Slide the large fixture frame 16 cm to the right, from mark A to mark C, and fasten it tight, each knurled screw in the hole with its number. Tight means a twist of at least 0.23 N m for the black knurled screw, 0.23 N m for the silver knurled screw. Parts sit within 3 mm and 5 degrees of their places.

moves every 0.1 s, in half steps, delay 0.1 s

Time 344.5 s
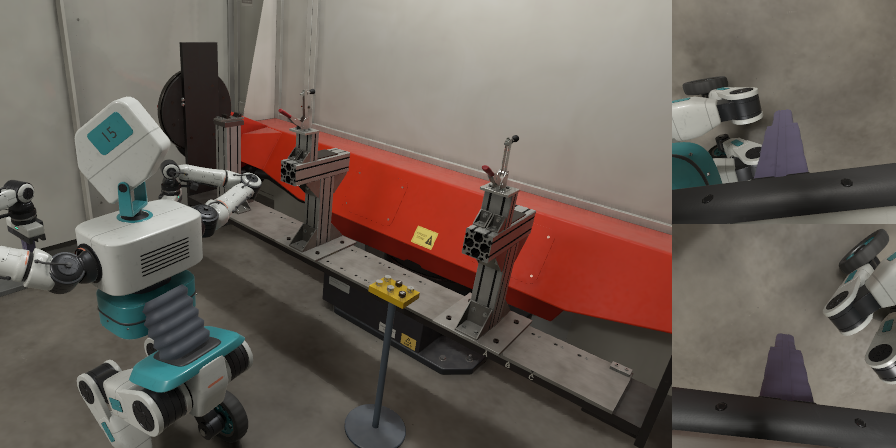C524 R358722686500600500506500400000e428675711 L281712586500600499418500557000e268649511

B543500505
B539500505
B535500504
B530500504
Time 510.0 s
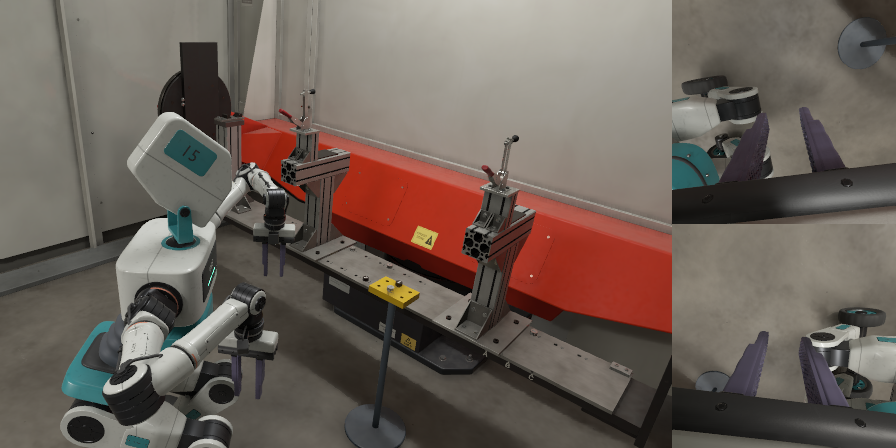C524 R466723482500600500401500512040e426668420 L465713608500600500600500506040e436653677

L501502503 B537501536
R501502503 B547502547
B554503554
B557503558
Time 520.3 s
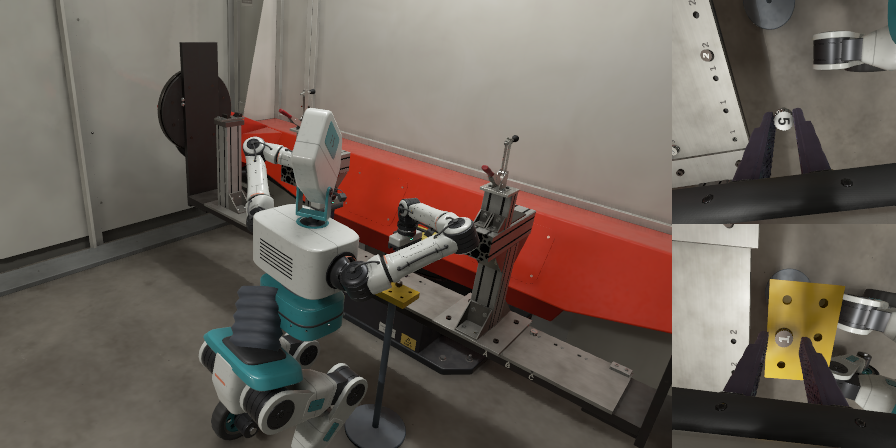C524 R574724635500600500429500430040e599646564 L506713681500600500431500427023e435637706

R500522500
R500516500
R500512500
R500506500500500500474
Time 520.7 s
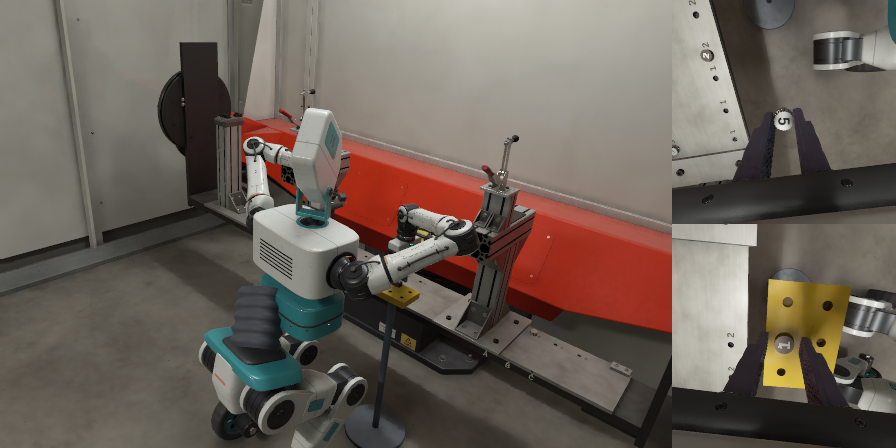C524 R574729635500600500429500430040e600648565 L506713681500600500431500427023e435637706

R500502500
hold
hold
hold
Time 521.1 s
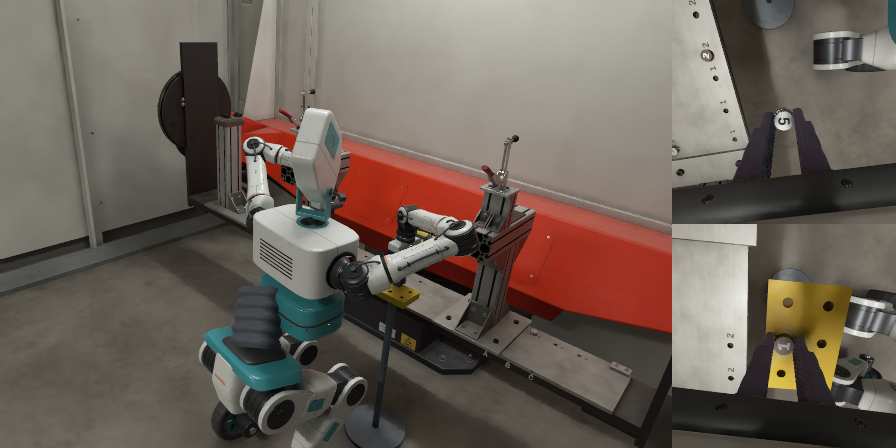C524 R574729635500600500429500430024e601648565 L506713681500600500431500427023e435637706

hold
R500498500
R500490500
R500480500
R500466500
R501456496
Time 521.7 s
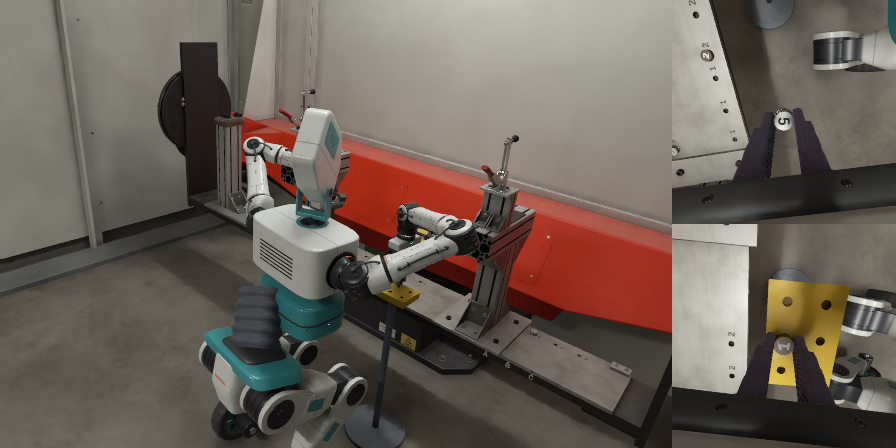C524 R574726635500600500429500430024e600648565 L506713681500600500431500427023e435637706

R507460479501502498500
R516468455501506496500
R525478426501506496500e500496420
R532486405499506497500
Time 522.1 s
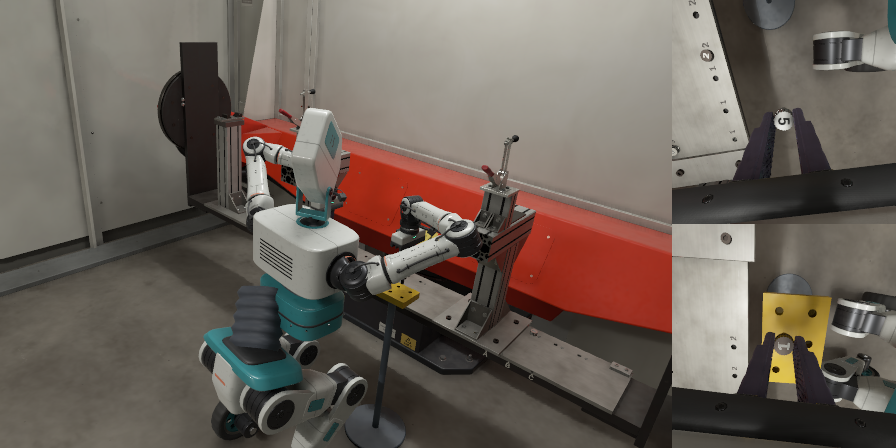C524 R577718628502600502427503432024e600645558 L506713681500600500431500427023e435637706

R535496394497506497500
R537502388496508499500
R536508385496512501500
R531514386496514501500
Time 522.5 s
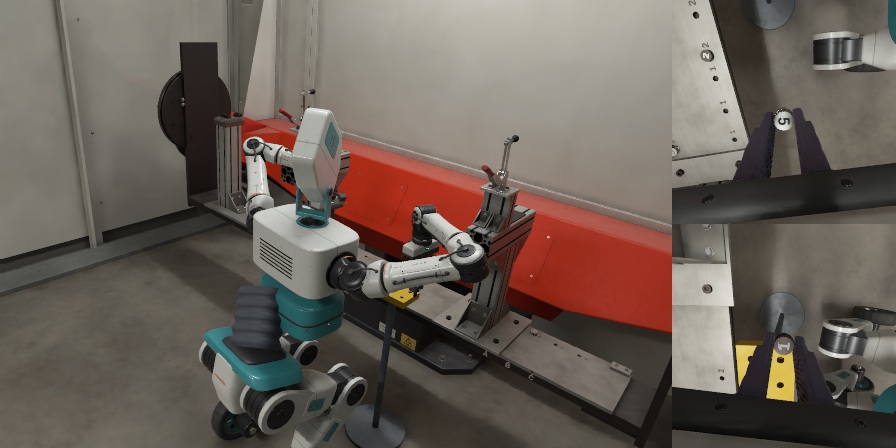C524 R585717604503600501423503436024e599651533 L506713681500600500431500427023e435637706

R524520394495518503500
R519524405494522505500
R510522428497524503500
R501518450501524503500
